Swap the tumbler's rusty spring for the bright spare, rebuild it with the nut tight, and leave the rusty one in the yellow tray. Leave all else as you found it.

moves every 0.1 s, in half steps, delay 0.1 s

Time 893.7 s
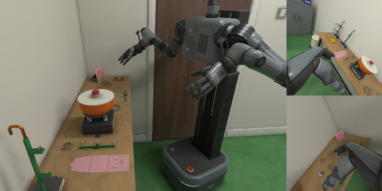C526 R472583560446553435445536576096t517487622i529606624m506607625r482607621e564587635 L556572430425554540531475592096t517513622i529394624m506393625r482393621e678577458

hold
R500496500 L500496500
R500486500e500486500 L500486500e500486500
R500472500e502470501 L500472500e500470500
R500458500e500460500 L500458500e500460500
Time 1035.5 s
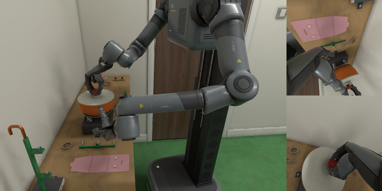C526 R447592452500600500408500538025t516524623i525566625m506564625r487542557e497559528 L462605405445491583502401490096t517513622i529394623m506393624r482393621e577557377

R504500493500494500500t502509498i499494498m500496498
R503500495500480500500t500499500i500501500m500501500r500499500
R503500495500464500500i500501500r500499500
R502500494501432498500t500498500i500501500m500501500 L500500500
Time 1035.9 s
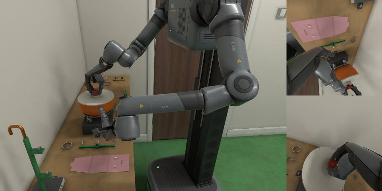C526 R447592452499600500404499529028t516523623i525568625m506566625r487542557e496559530 L462605405445491583501401490096t517513622i529394623m506393624r482393621e577557377

R502500494501402498500t500498500i500501500m500501500e478470593
R502500499500388500500t500495500i500504500m500503500
R504498501498386499500t500494500i501507500m500509499r500499505
R502498501498386499500t501497500m500509498r500498506e467436578
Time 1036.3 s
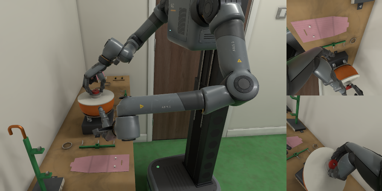C526 R447592451500600501409501460035t516519623i526571625m506569625r487542557e492553547 L462605405445491583501401490096t517513622i529394623m506393624r482393621e577557377

R500498500498388499500t501500501m500506499r500499507
R498498499498394499500m500501500r500500505
R498498499498402499500t500501500
R496500501500408500500i500499500m500498501r500500502
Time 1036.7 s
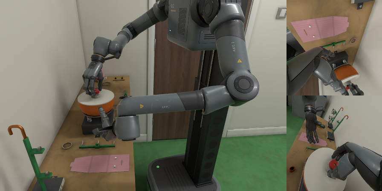C526 R447592451500600501466500406042t517518624i526576625m506577624r487540565e484538559 L462605405445491583502401490096t517513622i529394623m506393624r482393621e577557377

R496498501500410500500
R498498499501408498500m500499500e472476449
R501498498501402498500
R501498498501394498500
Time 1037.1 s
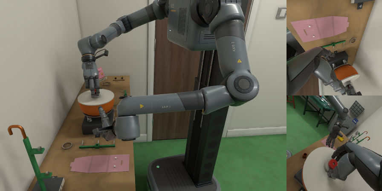C526 R447592452499600500533501406040t517518623i526575625m506575625r487540566e476528553 L462605405445491583502401490096t517513622i529394623m506393624r482393621e577557377

R501496498501388498500
R502498499502386499500
R502498499502386499500
R502498499502394499500
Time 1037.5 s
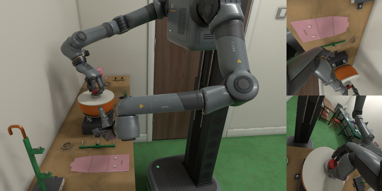C526 R447592451499600499591500460040t517518623i526575625m506575625r487540566e472526532 L462605405445491583501401490096t517513622i529394623m506393624r482393621e577557377

R504498499502432499500
R503498503504474501500
hold
hold
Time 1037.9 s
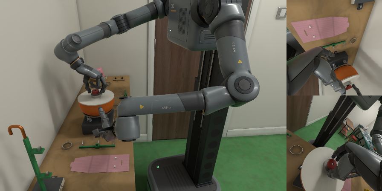C526 R447591451500600500600500499040t517518623i526575625m506575625r487540566e473524516 L463605404445491583502401490096t517513622i529394623m506393624r482393621e577557377

R500500500
hold
Rt500504500i499494500m500495500
hold
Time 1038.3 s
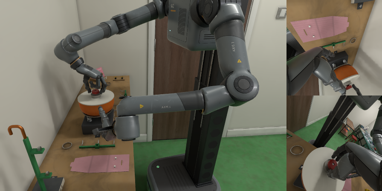C526 R447591451500600500600500499040t517518623i526575625m506575625r487540566e473524516 L462605405445491583502401490096t517513622i529394623m506393624r482393621e577557377

R499500502500502500500t500504500i499493499m500495500
Rt500504500i499493499m500495500
R500500500500504500500i500499500m500495500e497494503
R500500500500508500500t500499500m500495500
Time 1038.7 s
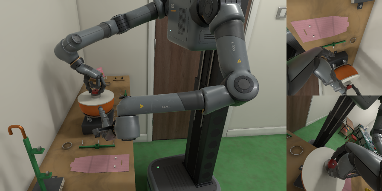C526 R447591451500600500600500498029t516522623i525568625m506568625r487540566e473524516 L462605405445491583502401490096t517513622i529394623m506393624r482393621e577557377

R500500500500516500500m500495500
R500500500500530500500t501506499i500496499m500498499
R499500502500554500500t502516497i499491498m500494497r500500498
R499500502498586499500t503525493i499487496m500490495r500500497
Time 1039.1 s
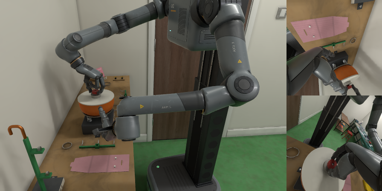C526 R447591451499600501598501480028t516522623i525567625m506565625r487540566e473524519 L462605405445491583502401490096t517513622i529394623m506393624r482393621e577557377

R499500502498604499500t503526492i499487496m500488495e504516613
R501500502498612499500t503526492i499486496r500500497
R503500503498608499500t504525493r500500497
R503500503498604499500e519498594
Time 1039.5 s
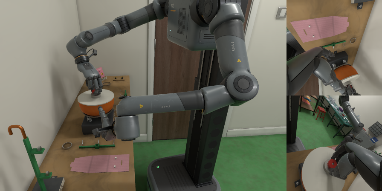C526 R447592451499600501558501418025t514525623i525567625m506564624r487540562e473527541 L462605405445491583501401490096t517513622i529394623m506393624r482393621e577557377

R504502501498598499500m500488495r500500497e524506574
R506502502498596499500e535536555
R506500500498594499500
R506500500498596499500t507525492r500501498
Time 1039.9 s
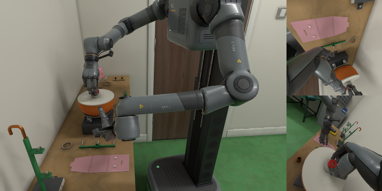C526 R446592452500600501489501401024t514525623i525567625m506565624r487540559e479530557 L462605405445491583501401490096t517513622i529394623m506393624r482393621e577557377

R506502500498602499500
R507500498500608500500
R507500498500612500500r500501499
R505502497500612500500
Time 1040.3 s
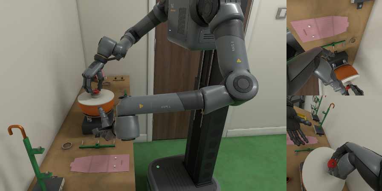C526 R446592452501600500423501436024t515525623i525567625m506565624r487541558e488545557 L462605405445491583501401490096t517513622i529394623m506393624r482393621e577557377

R505500495500612500500
R503500495502612501500e523542394
R503500495502610501500
R503500495502578501500
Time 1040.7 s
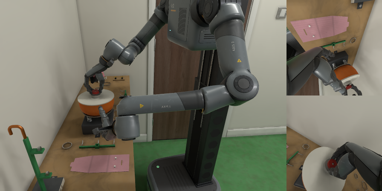C526 R447592452501600499401501513024t516525623i525567625m506564624r487542557e495557539 L462605405445491583502401490096t517513622i529394623m506393624r482393621e577557377

R502500494502536501500
hold
hold
R502500494500498500500t505523493i499486496m500490496r500501499
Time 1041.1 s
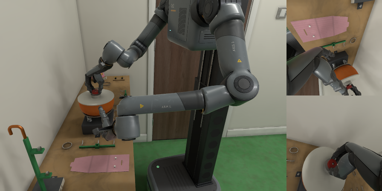C526 R447592452500600500408500538024t516525623i525567625m506564624r487542557e497559528 L462605405445491583502401490096t517513622i529394623m506393624r482393621e577557377

R502500494500494500500t502510498i499494499m500495499
R502500494500480500500t500499500i500501500m500501500r500499500
R502500494500462500500r500499501
R502502494500432500500t500499500i500501500m500501500e479482567
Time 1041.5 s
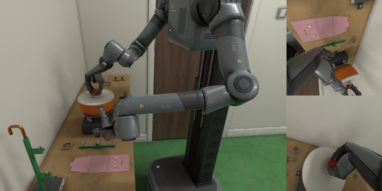C526 R447592452500600500404500529028t515523623i525569625m506566625r487542556e497559530 L462605405445491583502401490096t517513622i529394623m506393624r482393621e577557377

R501502496500402500500t500498500i500502500m500501500
R502500499500388500500t500496500i500503500m500502500
R504498501500388500500t501493500i501506500m500508499r500499504e474448590
R502498501500388500500t501496500m500508499r500499505
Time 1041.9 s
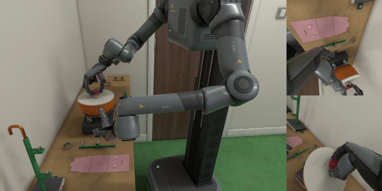C526 R447593451500600501409500459034t515520623i526571625m506570625r487542557e492554547 L462605405445491583502401490096t517513622i529394623m506393624r482393621e577557377

R500498500498388499500t501499500r500499505
R498498499498394499500m500501500r500499506
R498498499498402499500
R498500501500406500500r500500503
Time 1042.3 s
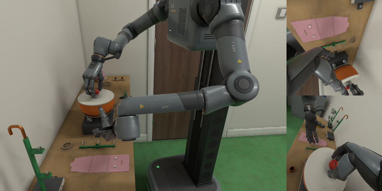C526 R447592451500600501466501406041t516518623i526575625m506576624r487540565e484539559 L462605405445491583502401490096t517513622i529394623m506393624r482393621e577557377

R496500501500410500500
R498498499501410498500
R501496498501402498500
R501498498501394498500
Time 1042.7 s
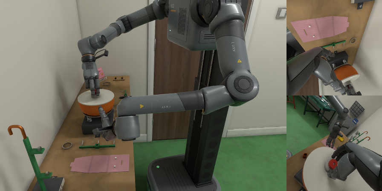C526 R447592452499600500533501406041t516518623i526575625m506575624r487540566e476527553 L462605405445491583502401490096t517513622i529394623m506393624r482393621e577557377

R501498498501390498500
R502498499502386499500
R502498499502384499500
R502498499502394499500
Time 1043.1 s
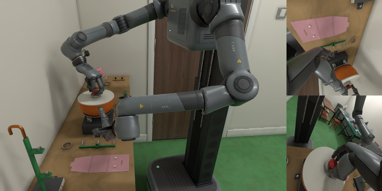C526 R447592451499600499591500459041t516518623i526575625m506575624r487540566e472526532 L462605405445491583501401490096t517513622i529394623m506393624r482393621e577557377

R502498501502432499500
hold
R501498504502494501500
hold
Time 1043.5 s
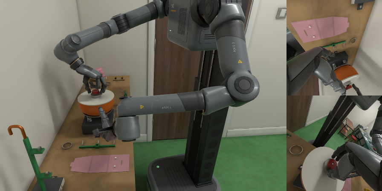C526 R447592451500600500600500499041t516518623i526575625m506575624r487540566e473524516 L463605404445491583502401490096t517513622i529394623m506393624r482393621e577557377

R502500501
hold
hold
hold
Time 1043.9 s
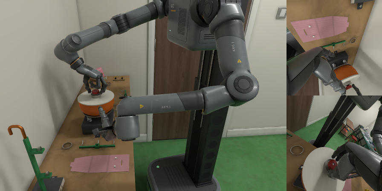C526 R447592451500600500600500500041t516518623i526575625m506575624r487540566e473524516 L462605405445491583502401490096t517513622i529394623m506393624r482393621e577557377

R502500501
hold
hold
hold
Rt502508500i499490499m500490500
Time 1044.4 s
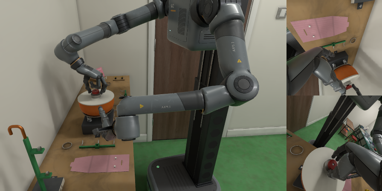C526 R447592451500600500600500499041t516518623i526575625m506575624r487540566e473524516 L462605405445491583502401490096t517513622i529394623m506393624r482393621e577557377

hold
Rm500492500
Rt501508500
Rt502511500i499495500
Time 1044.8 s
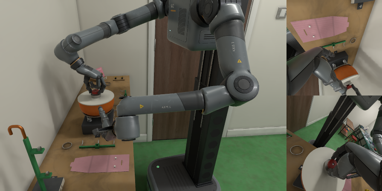C526 R447592451500600500600500499028t517522624i525568625m506566624r487540566e473524516 L462605405445491583501401490096t517513622i529394623m506393624r482393621e577557377

Rt502511500i499493500
Ri499491500m500498500
Ri499489499m500497500
Ri499488497
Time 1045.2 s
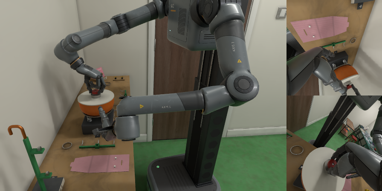C526 R447591451500600500600500500027t518524625i525567626m506566625r487540566e473524516 L462605405445491583502401490096t517513622i529394623m506393624r482393621e577557377

Ri499491497m500497499
hold
hold
R500502500500518500500
R500502500500540500500e494504540
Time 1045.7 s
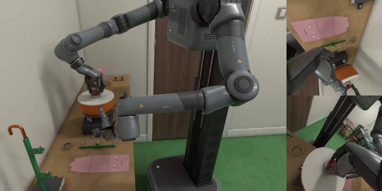C526 R448591451500600500600500500026t517523625i525566626m506565625r487540566e473524516 L462605405445491583502401490096t517513622i529394623m506393624r482393621e577557377

R500502500500572500500
R500504500500600500500
R499504502498612499500e506520619
R499502502498614499500
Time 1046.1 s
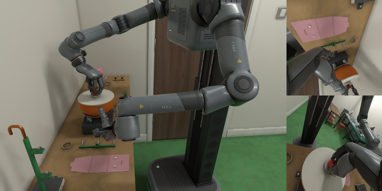C526 R447591451499600501588501453026t518522625i525566626m506565625r487540566e472526530 L462605405445491583502401490096t517513622i529394623m506393624r482393621e577557377

R501504502498608499500
R501504502498604499500i500499498m500501499
R504504501499598498500i500500498e531522570
R504504501496594499500i500500498e538542551
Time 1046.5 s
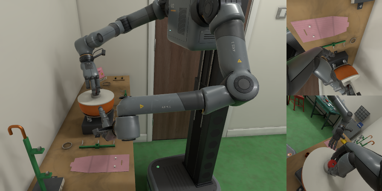C526 R447592451499600502527502404027t517523625i525567625m506566625r487540566e476528552 L462605405445491583502401490096t517513622i529394623m506393624r482393621e577557377

R504502499496596499500i500496499m500498500
R505500497498600499500i499492499m500496500
R505502495500604500500i499490500m500494500
R505502497499608502500
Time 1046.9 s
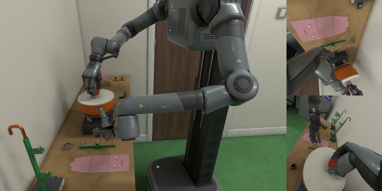C526 R447592452501600501457501410027t517525625i526569625m506568625r487540566e484538559 L462605405445491583501401490096t517513622i529394623m506393624r482393621e577557377

R502502499499612502500
R502502499500614500500i500496498m500497498
R502504499500616500500
R502502499500616500500i500497498m500496496e524538391
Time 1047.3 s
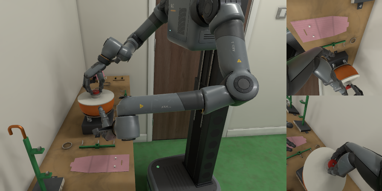C526 R447592452501600500405501469026t517524625i525568626m506567625r487540566e493554547 L462605405445491583501401490096t517513622i529394623m506393624r482393621e577557377

R502502499502604501500i499493498m500494497
R502500499502562501500i499490497m500492497
R502500499502524501500i499487497m500491498
hold
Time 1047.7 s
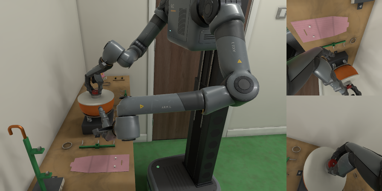C526 R447592452501600499407501536026t517525625i525568625m506567624r487540566e497560529 L462605405445491583501401490096t517513622i529394623m506393624r482393621e577557377

hold
Rt502507499i500499500m500499500
R505500497500502500500t500502500i500500499m500501500
R504498499500504500500t499500500i500501500
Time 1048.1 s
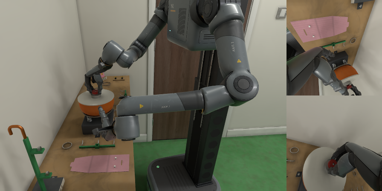C526 R447592452500600500408500538026t517524625i525567625m506566624r487540566e497559528 L462605405445491583501401490096t517513622i529394623m506393624r482393621e577557377

R502496501500504500500t500498500m500500499
R500484500t500497500i500501500m500501500
R500466500t500497500m500502500
R500448506498500501500t500493499i501505500m500506500
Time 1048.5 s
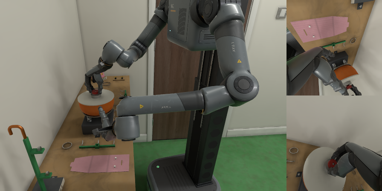C526 R447591452501600500409501540031t517523625i526570625m506569624r487540566e497559527 L462605405445491583501401490096t517513622i529394623m506393624r482393621e577557377

R501442519495500503500t500491499i501511500m500511500
R498450547484498506500t500488499i501515500m500515500e503504559
R494464577475498510500t500486499i502517500m500517500e519512600
R494476596468498512500t500485499i502517500m500518500e542516623
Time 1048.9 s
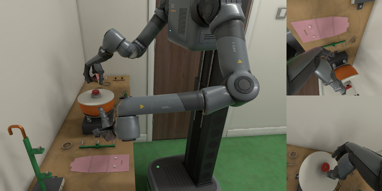C526 R447580456498600494408501540050t516513624i527580625m506580625r487540566e497559532 L463605404445490583502401490096t517513622i529394623m506393624r482393621e577557377

R495480600465496514500t500484499i501514500m500518500e561512632
R495482600465496514500t500484498i501514498m500516500e575502631
R496482596465496514500t501488498e587492626
R495484592467496514500e594482615
